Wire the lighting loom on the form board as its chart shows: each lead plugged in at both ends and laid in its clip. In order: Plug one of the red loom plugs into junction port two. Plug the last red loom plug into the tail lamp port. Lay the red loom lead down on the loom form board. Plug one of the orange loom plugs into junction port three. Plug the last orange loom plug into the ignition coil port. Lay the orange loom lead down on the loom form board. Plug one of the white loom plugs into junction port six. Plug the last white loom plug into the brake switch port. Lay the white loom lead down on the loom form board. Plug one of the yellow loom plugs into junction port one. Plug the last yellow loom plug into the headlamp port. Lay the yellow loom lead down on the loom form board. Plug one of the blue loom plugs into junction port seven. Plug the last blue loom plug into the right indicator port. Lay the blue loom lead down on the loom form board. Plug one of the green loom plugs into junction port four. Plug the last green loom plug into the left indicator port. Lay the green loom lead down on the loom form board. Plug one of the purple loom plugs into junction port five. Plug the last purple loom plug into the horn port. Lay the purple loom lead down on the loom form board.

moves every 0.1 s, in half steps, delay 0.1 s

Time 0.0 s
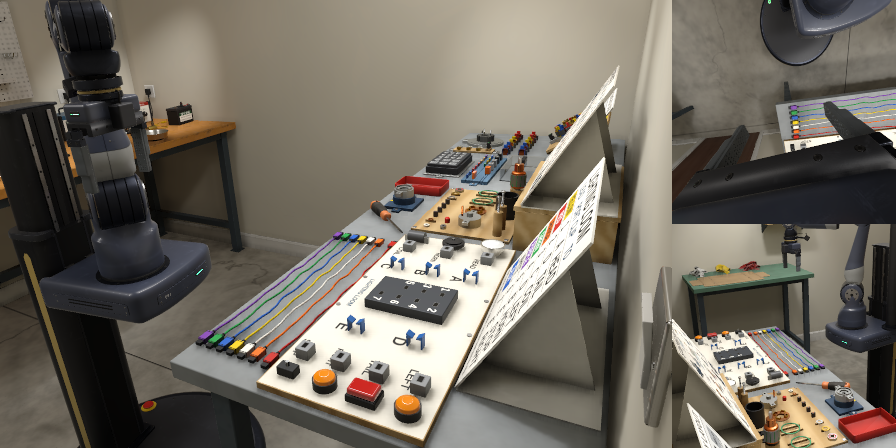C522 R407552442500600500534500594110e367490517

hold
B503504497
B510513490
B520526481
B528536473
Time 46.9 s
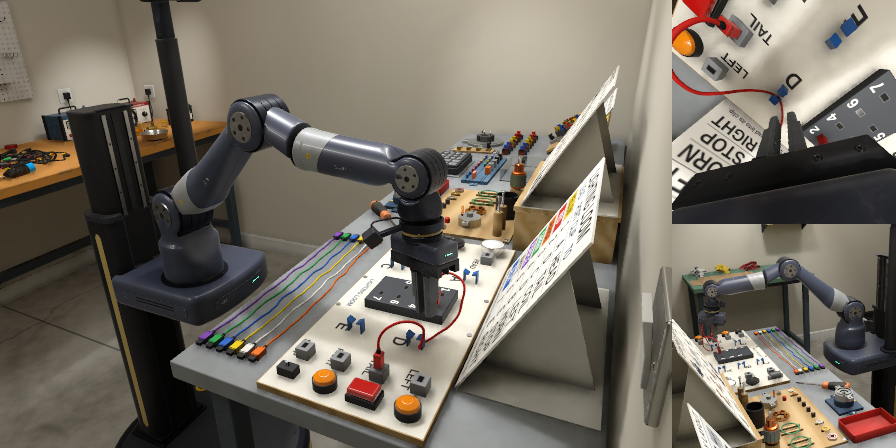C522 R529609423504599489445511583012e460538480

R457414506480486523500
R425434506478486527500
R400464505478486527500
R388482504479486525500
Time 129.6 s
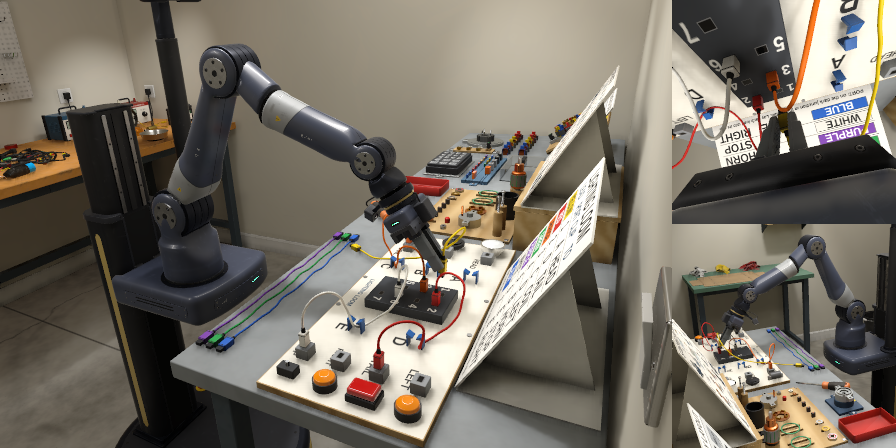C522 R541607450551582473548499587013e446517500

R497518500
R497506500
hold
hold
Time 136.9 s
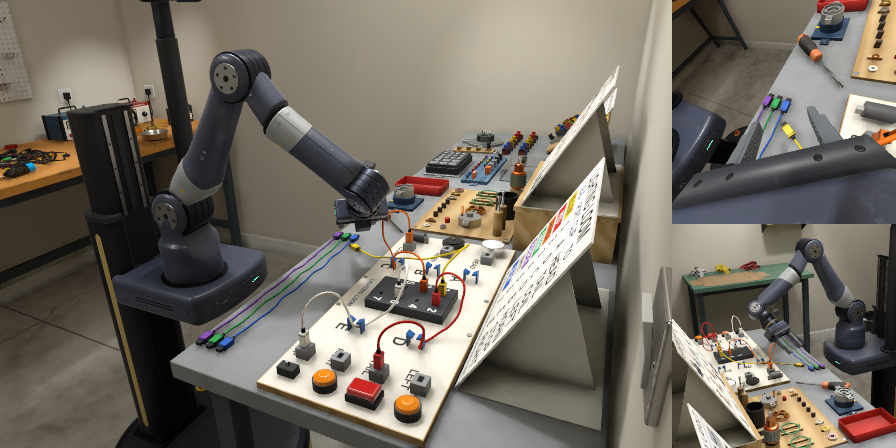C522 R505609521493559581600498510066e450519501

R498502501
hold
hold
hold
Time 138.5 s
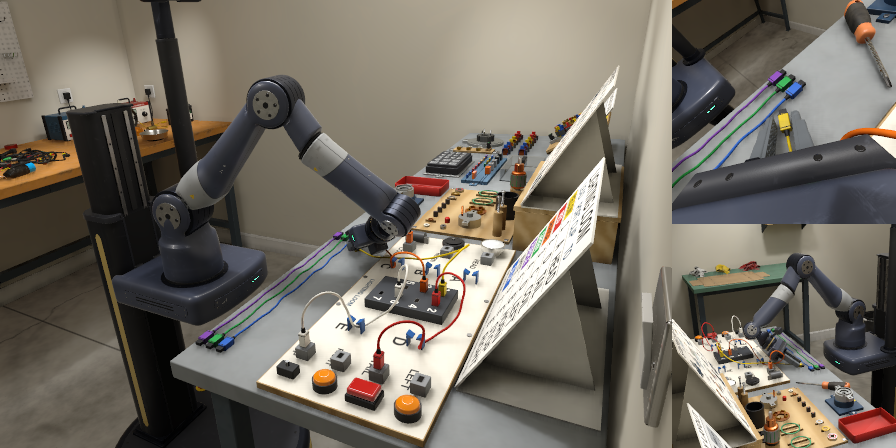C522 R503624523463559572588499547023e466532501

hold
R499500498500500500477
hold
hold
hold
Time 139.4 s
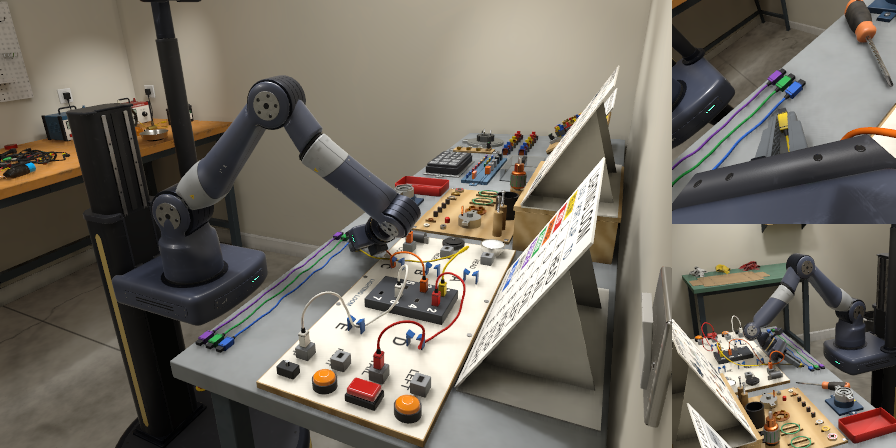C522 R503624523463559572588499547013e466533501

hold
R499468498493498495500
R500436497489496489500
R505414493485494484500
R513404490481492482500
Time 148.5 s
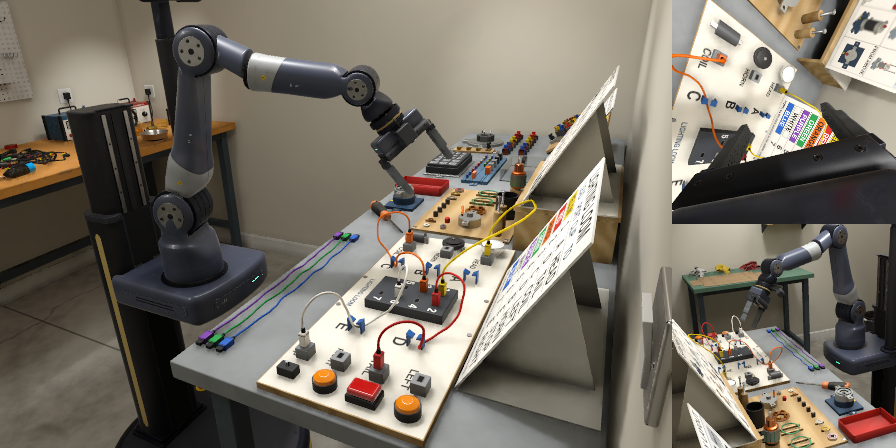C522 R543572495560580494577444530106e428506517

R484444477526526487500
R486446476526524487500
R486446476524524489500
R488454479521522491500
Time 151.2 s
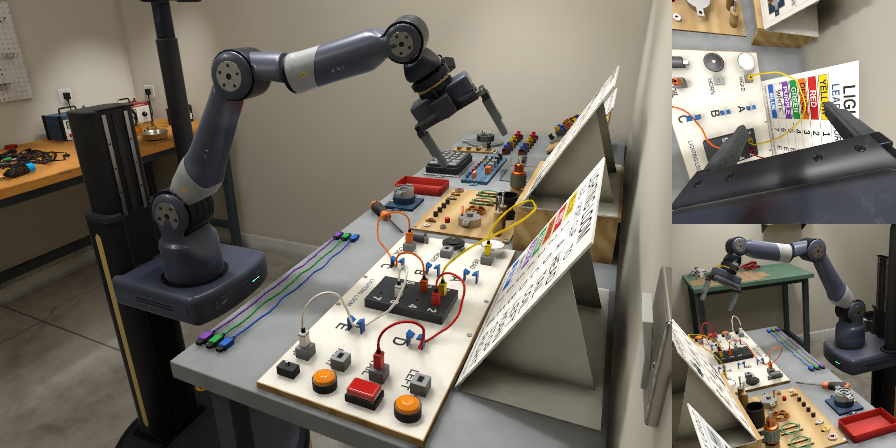C522 R560555471553585497581448473110e450518504

R503496495500502500500
hold
hold
hold
R504510489505506493460
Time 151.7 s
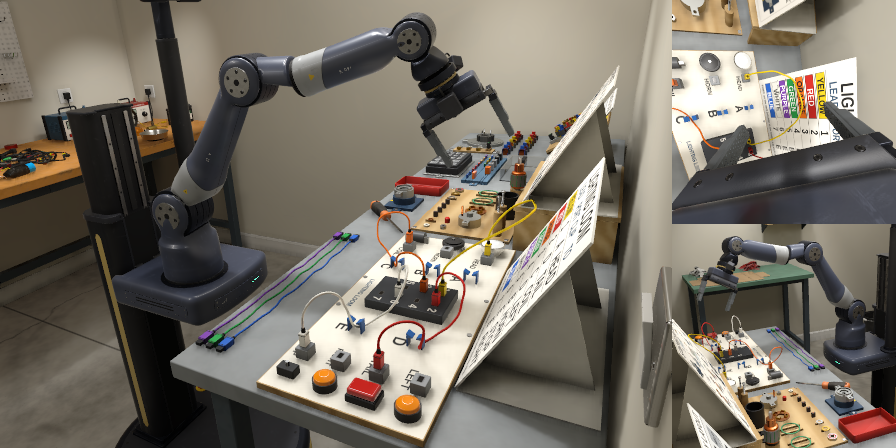C522 R561555470552585497581449472110e453521503

R511524479509514485460
R517536466512520480460
R520538464514524479460
R521538463515526478460
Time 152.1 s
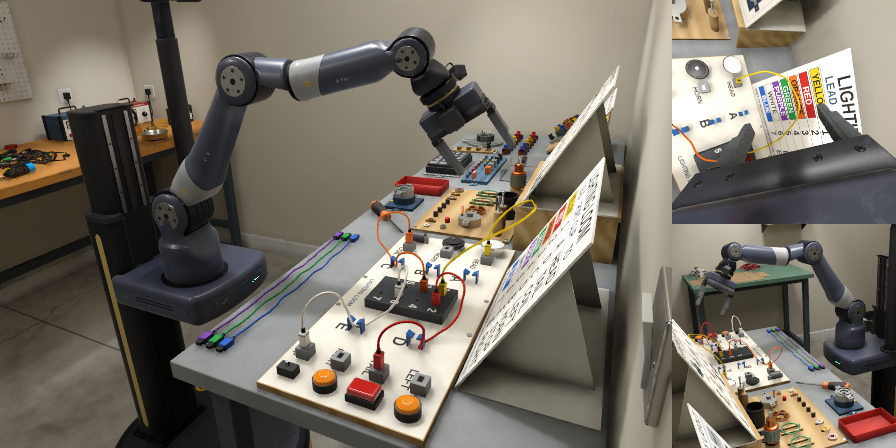C522 R564560466559580496574444462087e452520501

R521540463515524478460
R523542461514524479460
R525542465512522480466
R535544473509516485500
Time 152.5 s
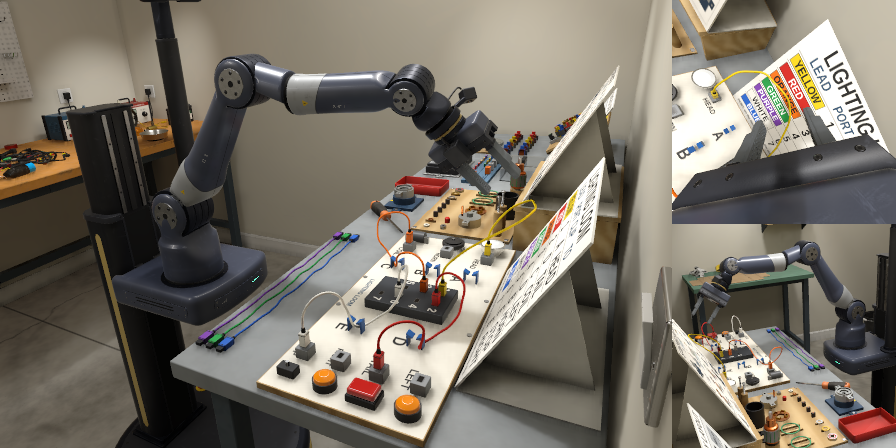C522 R570570456572569493553439441047e453523498

R540542483504508492500
R538536493
R528526496
R523520497
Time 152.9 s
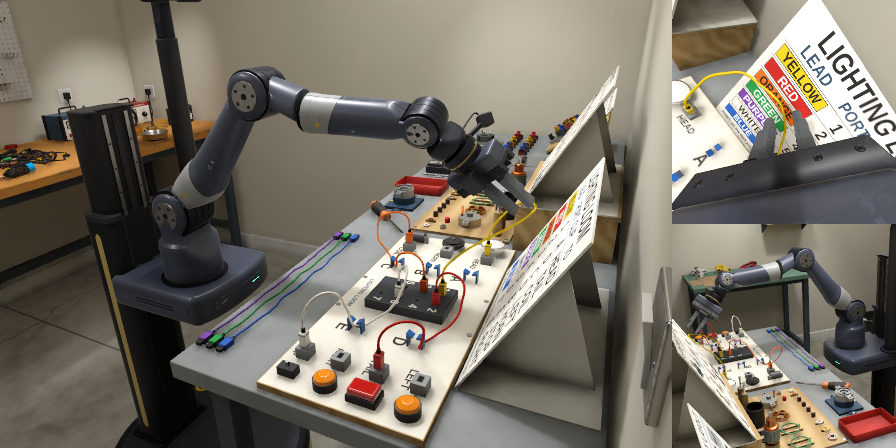C522 R579579453575566491546439436026e460529495

R519516498
R510508500
hold
R497498500502500499500
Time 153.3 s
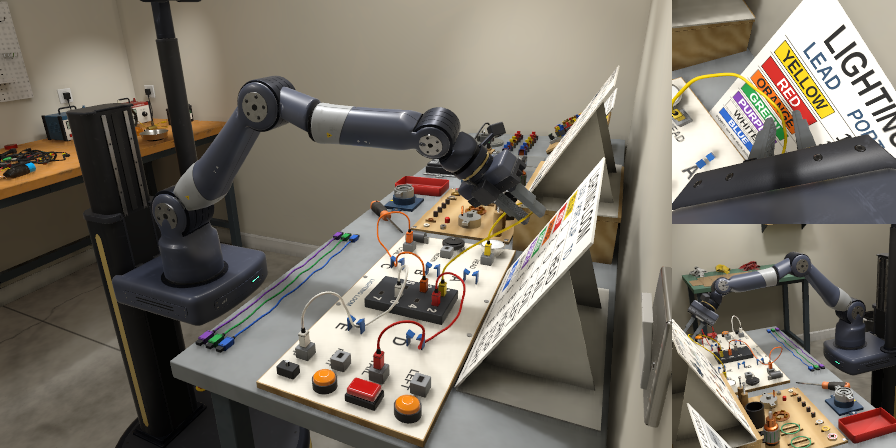C522 R582582453575566491546439436026e463532494

R497498500502500499474
hold
hold
hold
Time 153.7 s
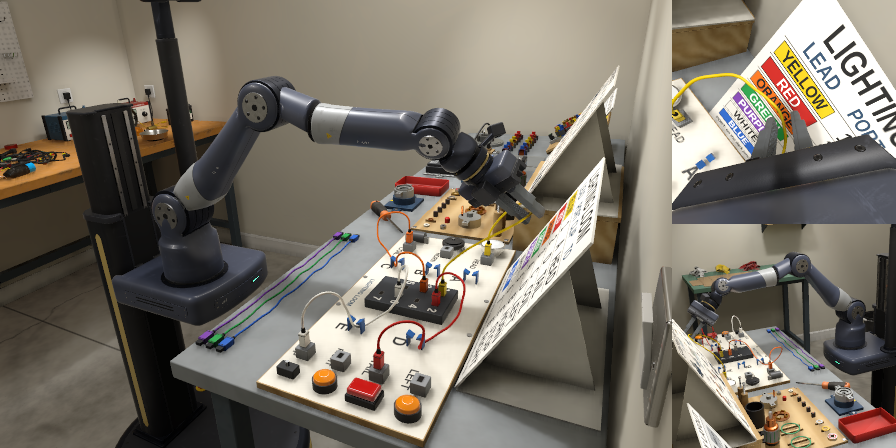C522 R582582453575566491546439436013e463532494

hold
hold
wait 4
R497496500
hold
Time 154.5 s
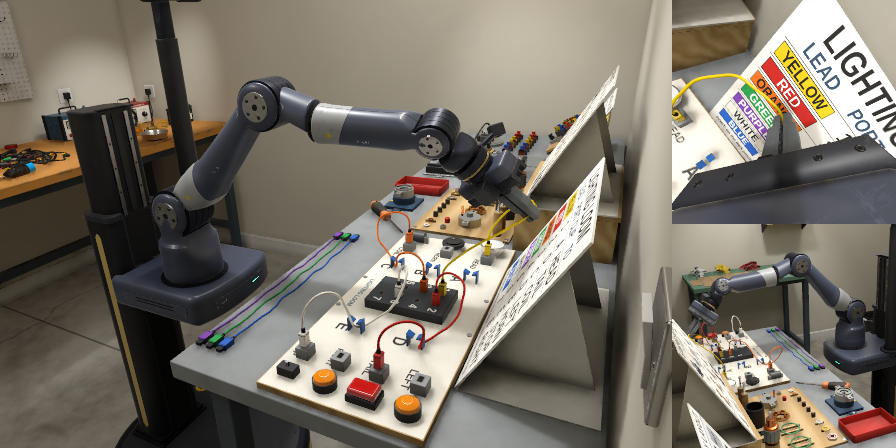C522 R582582453575566491546439436002e463532494

hold
hold
R489504506496492508500
R480512511494484515500
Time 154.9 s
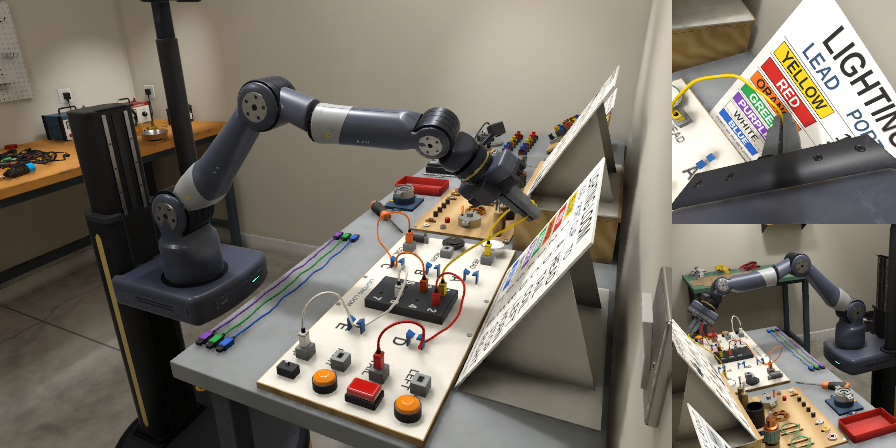C522 R582582453575566491547439436002e462532494

R474518515493480521500
R470522516491478525500
R468522518491476527500
R468522518493474526500
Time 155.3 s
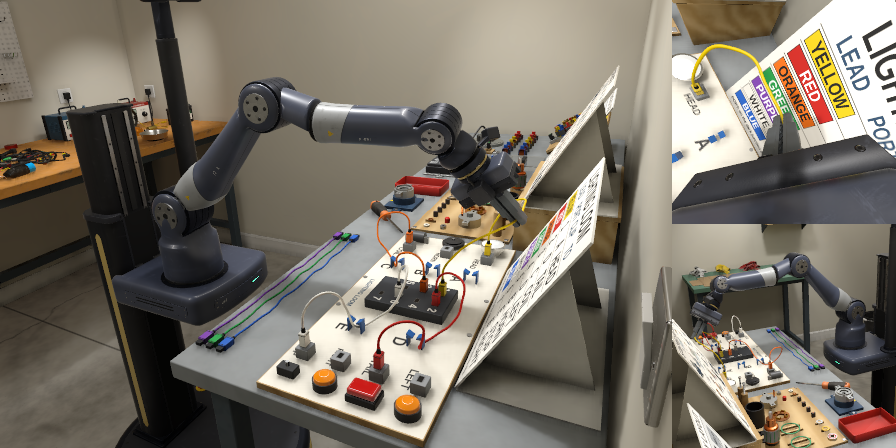C522 R576587456562579498568446451002e463533494

R468522518491474525500
R467522516490476526500
R467522516490476526500
R467526516493476526500
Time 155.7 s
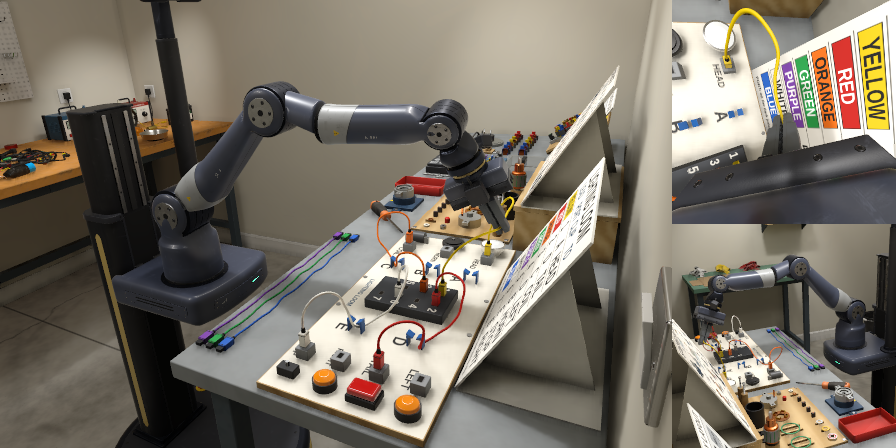C522 R570592459548588502583456466002e465535494

R468528515493476526500
R470534514491474525500
R470544514491474525500
R473552511491478525500
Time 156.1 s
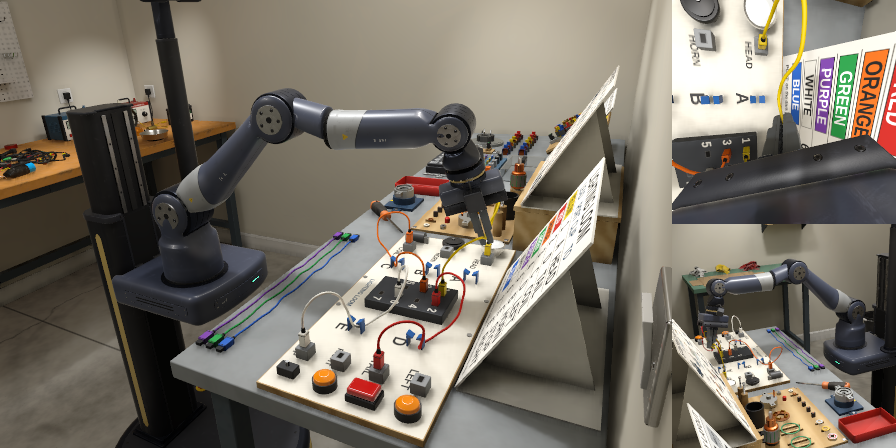C522 R564599463530595503595471486002e468538494

R478560507492482522500
R484564505494484518500
R485554504497488512500
R490538503496490508500
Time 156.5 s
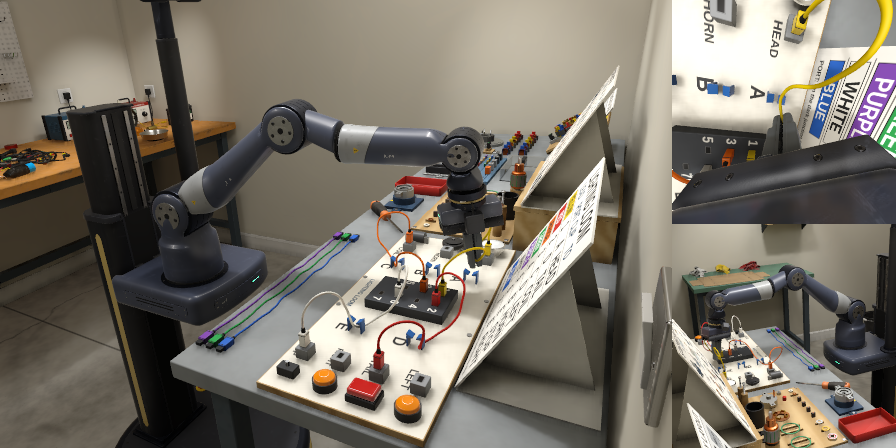C522 R560612464514599501599486500002e473544495

R494520502
hold
hold
hold
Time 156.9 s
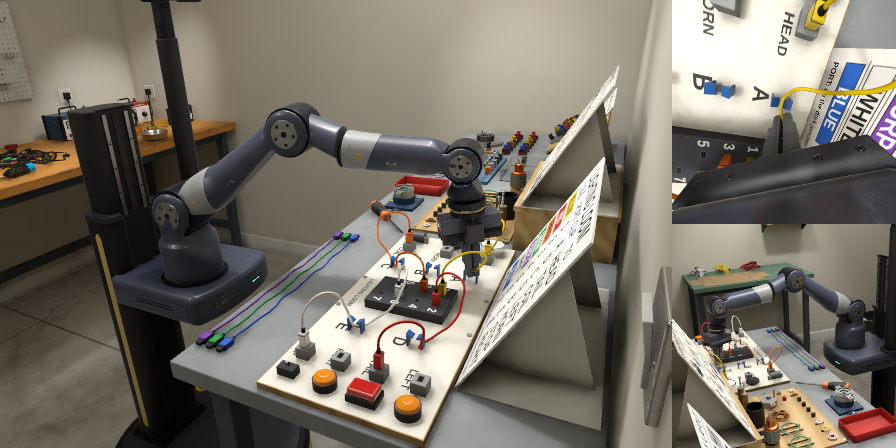C522 R559616465512599500599488504002e474546495

hold
R499504496
R498510494
R498516494
R498518497
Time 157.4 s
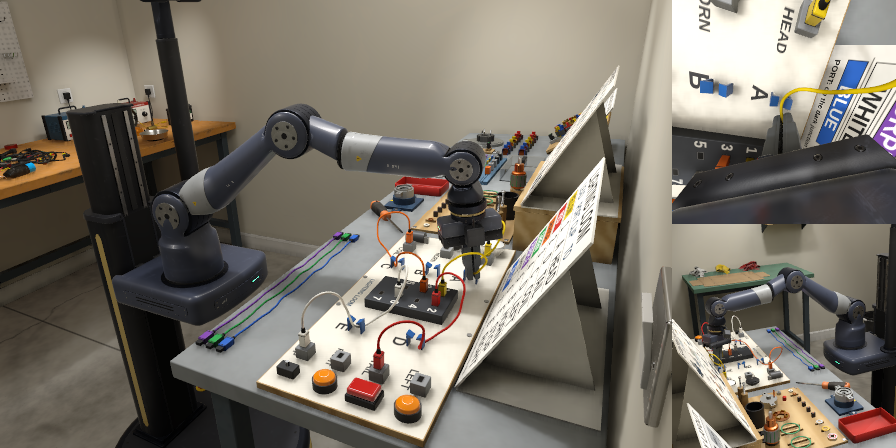C522 R559618464512599500599488503002e474547495

R497522500
R498518501
R503510498
R508502494
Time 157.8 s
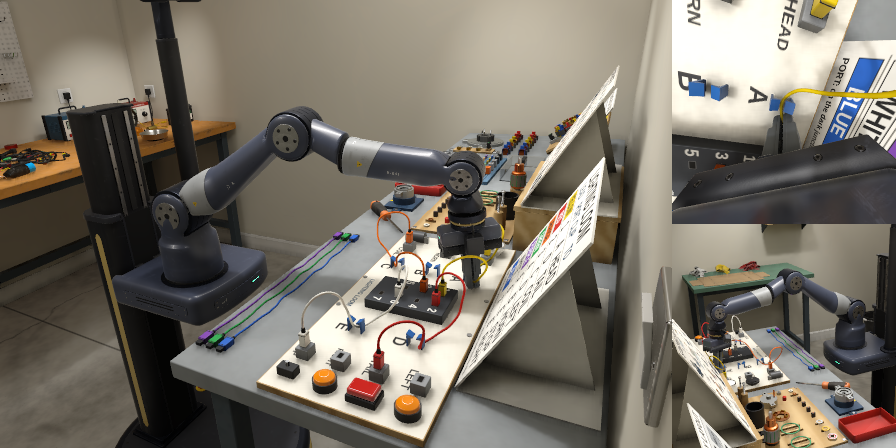C522 R559622464512599500599488503002e475547494

R506498495
hold
hold
hold
hold
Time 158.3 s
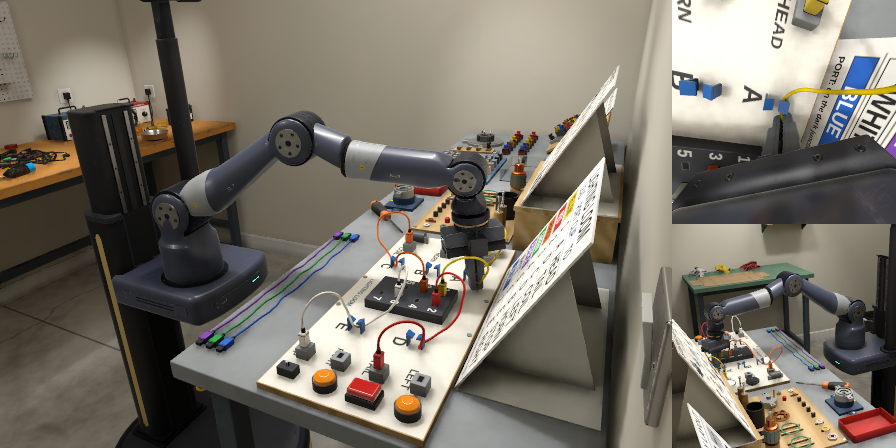C522 R561622463512599500599488503002e476550494

R497498500500500500510
hold
hold
hold
R497486500
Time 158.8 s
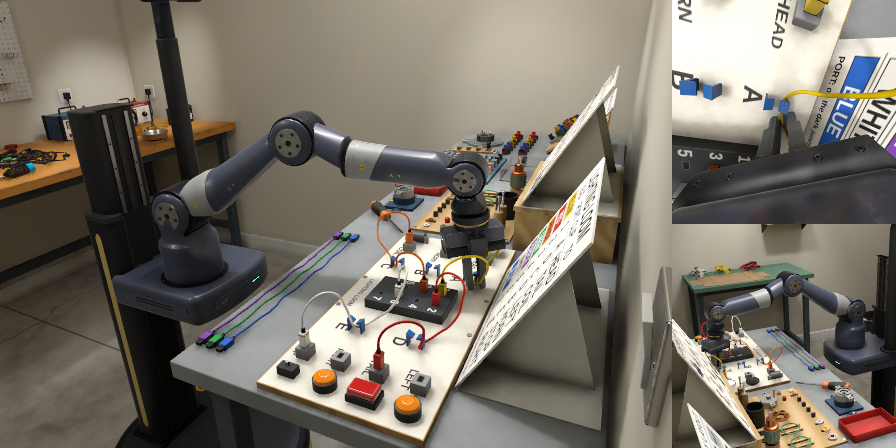C522 R561622463512599500599488503012e476550494

R494464499
R493448501
R493448501
R494462499
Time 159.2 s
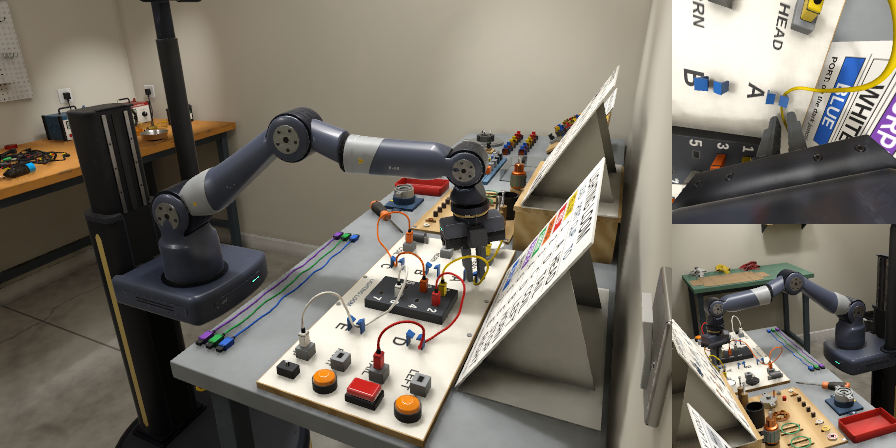C522 R560615463512599500599488503012e474547494

R496482498
hold
hold
hold
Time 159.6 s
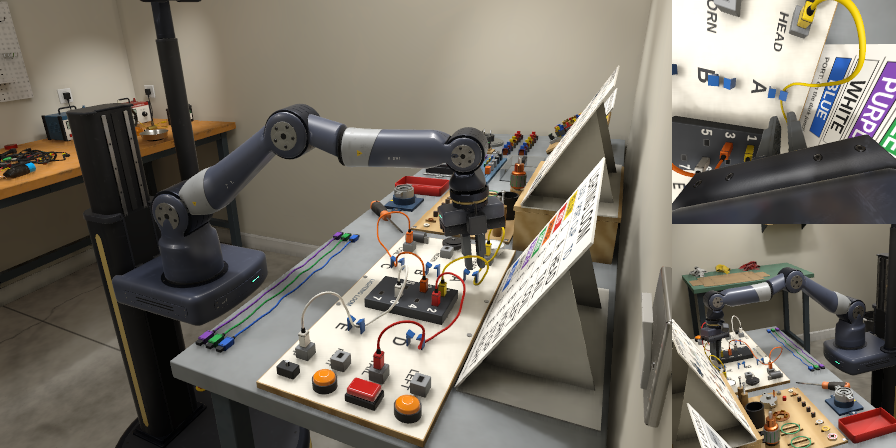C522 R560611463512599500599488503012e474546494

hold
R494466502507502499500
R489432506516506498515
R480410516522510495500
R470412529526512495500
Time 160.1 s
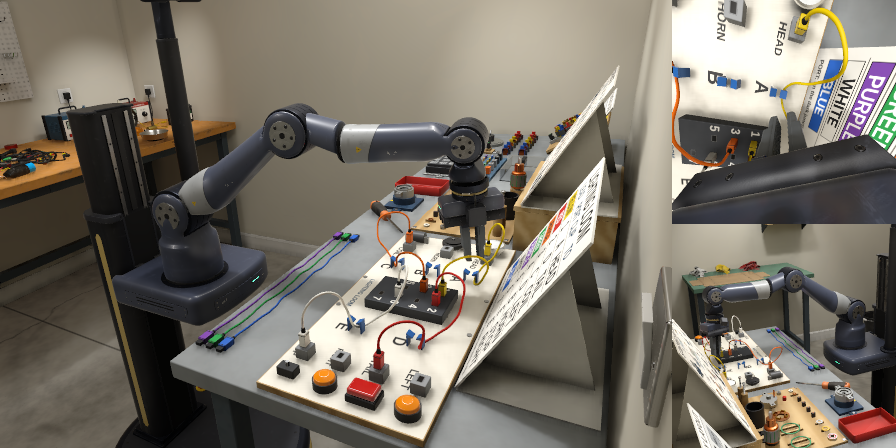C522 R559604463513599505599487501016e473545493

R450434553529514495500
R435464572529514498500
R429480584526512497500
R429490587525510496500
